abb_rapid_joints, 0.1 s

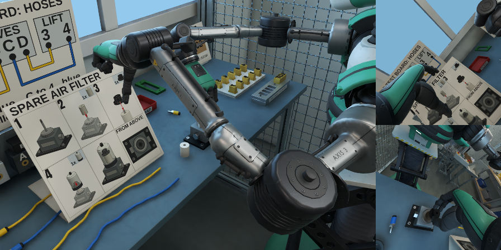R joints 96 6 -80 58 119 -101 -94, 471 52 117, 2 -2 -100, -88 48 -2, 18, tips 15 28 124, 24 60 125, 6 63 125, -10 43 56, -22 42 51. L joints 93 72 -61 99 90 -53 -7, 598 291 291, 42 -9 -90, -75 52 -40, 96, tips 15 12 123, 24 -105 124, 6 -106 125, -10 -40 67, -22 -39 60. Torso joints 230. Base. Camera 159 839 627, 35 -75 -56, -91 -42 -1
T_ROB_R: MoveAbsJ [95.6,5.6,-80.4,58.5,118.9,-101.1,-93.5], vmax, fine, tool0;
T_ROB_R: g_MoveTo 18.1;
T_ROB_R: Set_thumb [15.4,28.5,124.1];
T_ROB_R: Set_index [24.3,60.5,125.2];
T_ROB_R: Set_middle [5.8,62.6,124.8];
T_ROB_R: Set_ring [-9.9,43.1,55.8];
T_ROB_R: Set_little [-21.8,41.8,50.9];
T_ROB_L: MoveAbsJ [93.1,71.5,-61.0,99.4,90.3,-52.9,-7.5], vmax, fine, tool0;
T_ROB_L: g_MoveTo 96.0;
T_ROB_L: Set_thumb [15.1,12.3,123.0];
T_ROB_L: Set_index [23.7,-105.4,124.3];
T_ROB_L: Set_middle [5.9,-106.1,125.3];
T_ROB_L: Set_ring [-10.2,-40.3,66.5];
T_ROB_L: Set_little [-21.6,-39.0,59.6];
Set_torso [230.3];
Set_base [0.0,0.0,0.0];

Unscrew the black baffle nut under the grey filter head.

T_ROB_R: MoveAbsJ [94.4,15.8,-80.2,72.7,118.0,-85.5,-71.6], vmax, fine, tool0;
T_ROB_R: g_MoveTo 28.5;
T_ROB_R: Set_thumb [15.4,21.5,124.1];
T_ROB_R: Set_index [24.3,70.5,125.2];
T_ROB_R: Set_middle [5.8,69.6,124.8];
T_ROB_R: Set_ring [-9.9,42.1,57.8];
T_ROB_R: Set_little [-21.8,40.8,51.9];
T_ROB_L: MoveAbsJ [93.1,71.5,-61.0,99.4,90.2,-53.0,-7.4], vmax, fine, tool0;
T_ROB_L: Set_thumb [15.0,12.0,123.1];
T_ROB_L: Set_middle [5.5,-106.2,125.3];
T_ROB_L: Set_ring [-10.2,-40.3,66.3];
T_ROB_L: Set_little [-21.0,-39.2,59.5];
